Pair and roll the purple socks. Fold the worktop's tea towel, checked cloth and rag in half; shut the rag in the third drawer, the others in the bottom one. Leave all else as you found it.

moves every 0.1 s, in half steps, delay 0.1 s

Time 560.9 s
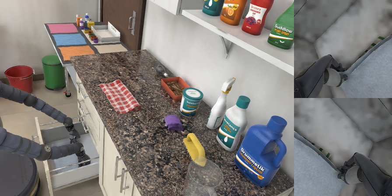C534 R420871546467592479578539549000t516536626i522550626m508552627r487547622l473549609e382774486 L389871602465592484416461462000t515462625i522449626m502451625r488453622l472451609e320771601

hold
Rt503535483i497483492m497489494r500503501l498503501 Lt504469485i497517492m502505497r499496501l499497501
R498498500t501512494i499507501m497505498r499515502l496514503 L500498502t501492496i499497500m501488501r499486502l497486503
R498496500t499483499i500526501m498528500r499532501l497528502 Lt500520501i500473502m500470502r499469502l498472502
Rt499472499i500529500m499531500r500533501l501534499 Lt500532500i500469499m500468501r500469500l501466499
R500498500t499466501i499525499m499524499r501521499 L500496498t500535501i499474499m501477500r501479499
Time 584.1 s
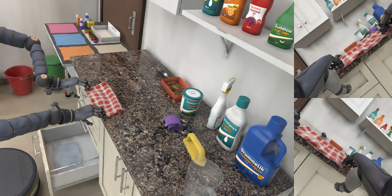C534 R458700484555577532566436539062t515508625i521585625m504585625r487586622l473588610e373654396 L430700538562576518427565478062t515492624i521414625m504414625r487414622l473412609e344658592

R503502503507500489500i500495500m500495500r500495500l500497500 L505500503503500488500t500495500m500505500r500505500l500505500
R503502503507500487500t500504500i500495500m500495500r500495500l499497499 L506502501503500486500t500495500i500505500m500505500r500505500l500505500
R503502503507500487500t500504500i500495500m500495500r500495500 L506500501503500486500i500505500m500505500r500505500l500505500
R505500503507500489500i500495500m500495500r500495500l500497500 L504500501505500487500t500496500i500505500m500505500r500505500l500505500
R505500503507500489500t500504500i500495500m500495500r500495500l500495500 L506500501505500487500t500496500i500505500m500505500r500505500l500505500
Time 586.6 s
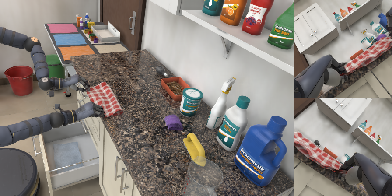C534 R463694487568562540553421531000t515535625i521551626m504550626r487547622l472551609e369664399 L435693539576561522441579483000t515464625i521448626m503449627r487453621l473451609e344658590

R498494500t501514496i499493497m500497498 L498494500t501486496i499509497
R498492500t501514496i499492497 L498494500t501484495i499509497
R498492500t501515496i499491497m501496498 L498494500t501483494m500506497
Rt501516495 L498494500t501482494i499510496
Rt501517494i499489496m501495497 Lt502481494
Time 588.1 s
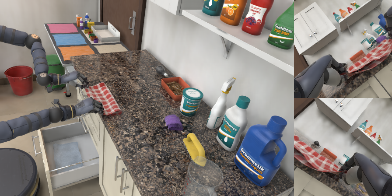C534 R461686487565565538556424533000t514539624i523550626m504550626r487547622l472549609e372655395 L433686538573565522438576482000t515462625i526450626m504448626r487453621l472451609e345654593

R488466499494500509500t504527488 L486464497496500509500t503470487i493516493
R488466499494500509500t505528487i499482492m500491495 L486468499498500510500t503469486
R486468499494500509500t504529486m500490495 L484468498497500512500t504468485i494518492m501512494
R482470500493500511500t504530486 L484468500497500512500t505466484i497519491e501476515
R479470501493500511500t505531485i498481491m502490495 L479470501497500512500i497520491e501474513
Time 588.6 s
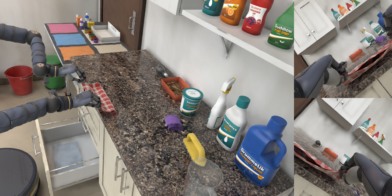C534 R457678486560573534562431537000t513540624i520551626m502550626r487547622l472549609e374642392 L429678538566572519430569480000t513462625i522450626m504449627r487453621l472451609e345649596

R482474500496500509500t506532485i499480491 L483476502498500510500t506465482m501513493e500482510
Rt506533483i498479490 L492486500t506464482i497522490e501488504
Rt506534483m501489494 L498496500t506463481
Rt506535482i497479490 Lt506462481i497522489
hold
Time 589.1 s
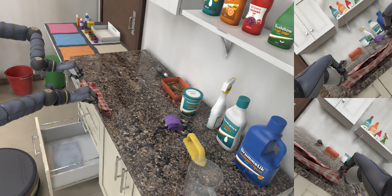C534 R455675486557576533565435538000t514540624i522550626m502550626r487547622l472549609e374638392 L427675538563575518428566480000t514461625i522449626m505449627r487453621l472451609e345646598

Ri496478489m503489494
hold
hold
Rm501488494
R496498501500500502500 L496498501498500501500
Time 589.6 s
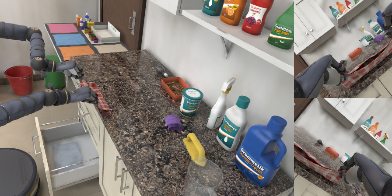C534 R455675486557576533565434538000t515541624i522550626m505550626r487546622l472549609e374638392 L427675538563575519428566480000t514461625i522448626m505448627r487453621l472451609e345646598

R483490502497500505500 L483490502497500505500
R468484505494500509500 L470484503498500510500
R461484509494500509500 L463484510497500512500
R460488513494500509500 L460488513497500512500
R463494518494500509500 L462494520498498510500
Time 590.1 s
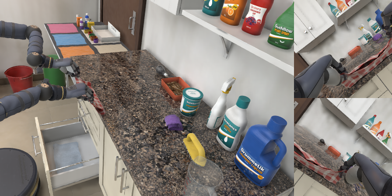C534 R447672488551581530569441541000t515541624i523550626m506550626r487546622l472549609e373633391 L419672539557581516423559478000t514461625i522448626m505448627r487453621l472451609e343644602

R463500526494498509500 L463500524498498510500
R461506534496498509500 L461506534498498510500e477492536
R457510541496498507500 L458510539498498508500
R456512547496498507500 L456514547498498508500
R455514551494496507500 L455516551496496507500
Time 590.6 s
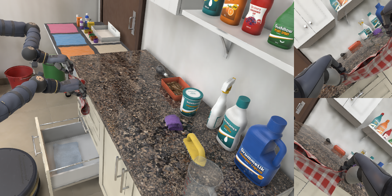C534 R436674497545585527573448544000t515541624i523550626m506550627r487546622l472549609e376643394 L408674549550585516419553475000t514461625i522448626m505448627r487453621l472451609e336644612

R457514552494496507500 L457516552496496507500e456500545
R457516552496496507500 L458516550498498508500e455498543
R459516550497498505500 L459516550498498508500e453496542
R459516550497498505500e525550551 L459516550496498507500
R459516550496496507500 L461514551496498507500
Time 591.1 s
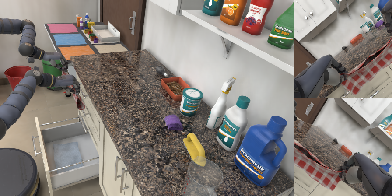C534 R424678511539589525575454548000t515541624i523550626m506550627r487546622l472549609e383658406 L397678562544588514416547472000t514461625i522448626m505448627r487453621l472451609e323644624

R461516551496496507500 L461516551496498509500
R461516552496498507500 L461518551496498509500
R461518552496498507500 L461518552496498507500
R463518553496498509500 L461518552496498507500e435490532
R463518553496498509500 L461518554496498507500e433484530
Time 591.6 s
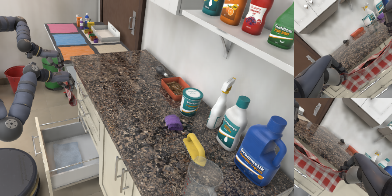C534 R414683525531592522576462552000t515541624i523550626m506550627r487546622l472549609e388671423 L386683576537592512413539469000t514460625i522448626m505448627r487453621l472451609e306643633

R463518553496496507500 L462518555496498507500
R462520555496496507500 L462522555496498509500
R462522555496498507500 L462522555496498509500
R465520551496498507500e504522563 L467518552496498507500
R481512530 L481510530
